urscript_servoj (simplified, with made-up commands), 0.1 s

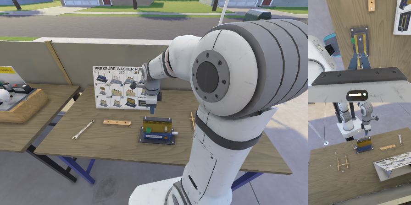R joints -9 3 120 0 57 -65, 446 62 242, 0 -1 -100, 97 -26 0, 14. Torso joints 465. Base. Camera 5 135 703, 73 -13 -67, -18 -98 0
servoj([-0.1622, 0.0530, 2.0881, -0.0071, 1.0015, -1.1416])
rq_move(223)
set_torso([0.465])
set_base([0.000, 0.000, 0.0000])

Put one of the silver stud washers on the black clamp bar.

servoj([-0.2355, 0.1185, 2.0534, 0.0017, 0.9694, -1.0733])
rq_move(235)
